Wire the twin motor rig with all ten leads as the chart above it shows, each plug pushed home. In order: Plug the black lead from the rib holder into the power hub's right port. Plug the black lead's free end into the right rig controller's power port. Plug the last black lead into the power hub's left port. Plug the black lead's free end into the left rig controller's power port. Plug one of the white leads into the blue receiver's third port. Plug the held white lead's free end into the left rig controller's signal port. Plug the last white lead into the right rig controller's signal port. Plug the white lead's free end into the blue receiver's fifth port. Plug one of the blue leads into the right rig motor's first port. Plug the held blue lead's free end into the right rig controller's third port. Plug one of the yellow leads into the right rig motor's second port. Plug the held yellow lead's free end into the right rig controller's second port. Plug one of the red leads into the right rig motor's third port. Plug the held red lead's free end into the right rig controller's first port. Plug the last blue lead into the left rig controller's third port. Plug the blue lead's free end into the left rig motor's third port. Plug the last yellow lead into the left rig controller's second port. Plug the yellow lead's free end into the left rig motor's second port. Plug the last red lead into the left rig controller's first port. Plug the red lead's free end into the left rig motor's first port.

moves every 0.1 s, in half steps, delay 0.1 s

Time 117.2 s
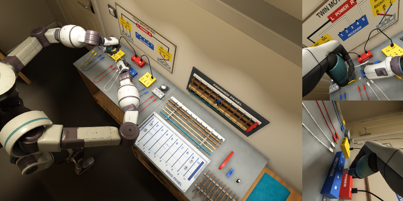C564 R450841493539566564429477567000t522549655i525567656m509554593e464784333 L431798488500600499431499428000t524450634i528435635m509444579e306772505

R500516500t502526489i504474489m500500497
R499520498t505539481i508460480m500499496
R499522498t507541478i509457476
R501526498t507535482i507461479m500500496
R501528498t507530486i507465483m500500496
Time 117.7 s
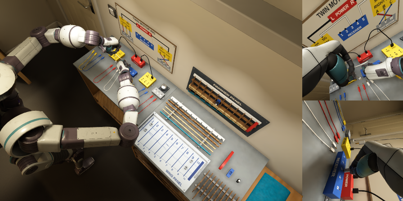C564 R449842493539565565429477566000t518555652i525566656m509554588e464785333 L430798488500600499431499428000t524450634i528435635m509444579e306772505

R503530495t507525489i506469486m500500496
R503532495t507521492i505473489m500500496
R505534496t506516494i504478491m500501498
Rt506511496i503482494
R505530503t506507498i502487496m500500502
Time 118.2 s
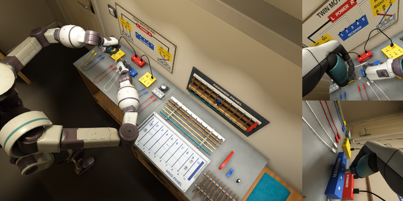C564 R449844492539565565429477566000t516555652i525567656m509555583e463787332 L430798488500600499431499428000t524450634i528435635m509444579e306773505

R504516505t506504499i501490497m500500503
R505510503m500500504
R505506503t506505499
R505502503m500500502
hold
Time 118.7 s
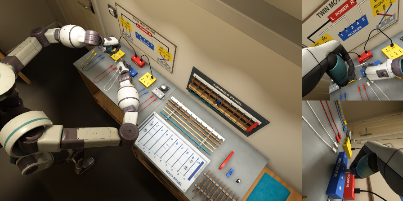C564 R449843493539566564429477567000t516553652i525566655m509555588e464786333 L430798488500600499431499428000t524450634i528435635m509444579e306773505

Rm500500501
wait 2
Rt505505499
Rt505500500i500497499m500500501
R502504501t505489501i499508500m500500503
Rt505482501i498518501m500500504
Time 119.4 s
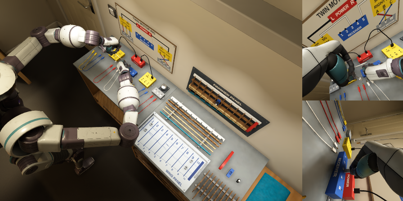C564 R449843493539566564429477567000t517552653i525565655m509554589e464786333 L431798488500600499431499428000t524450634i528435635m509444579e306772505

Rt505482501i498517499
R501506502t504486500
Rt501495500i500503499
Rt500499500
Rt499501500
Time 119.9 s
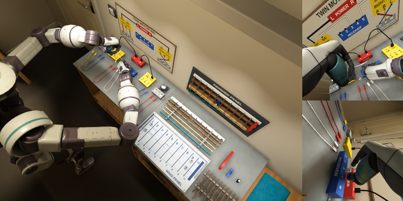C564 R449844493539566564429478567016t522533653i523583655m509555593e464786333 L431798489500600499431499428000t524450634i528435635m509444579e306772505

hold
hold
Rt500501500
R498498499
R491490492
R484480482
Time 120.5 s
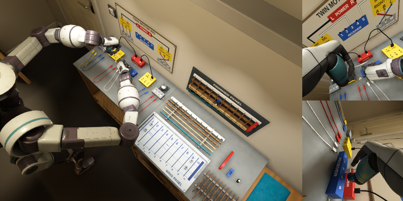C564 R449843493539566564429477567014t521534653i523582655m509554593e464786332 L431798489500600499431499428000t524450634i528435635m509444579e306772505

R472470471500494500500
R464466465500490500500
R470470476500488500500
R481486485500488500500e516450497
R488490493501488502500e514448504
